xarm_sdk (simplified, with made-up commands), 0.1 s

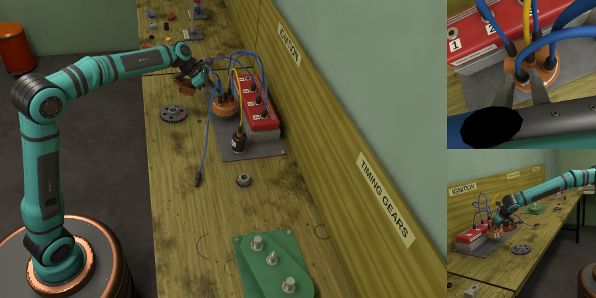R 752 406 956, 66 -14 -74, -20 -98 0, 25. Camera 513 -836 1884, 16 69 -71, 98 -19 3
arm.set_servo_cartesian([752.5, 405.9, 955.6, 180.0, -42.2, -11.7])
arm.set_gripper_position(190)

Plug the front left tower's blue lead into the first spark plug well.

arm.set_servo_cartesian([739.7, 407.9, 972.1, 181.2, -42.1, -14.6])
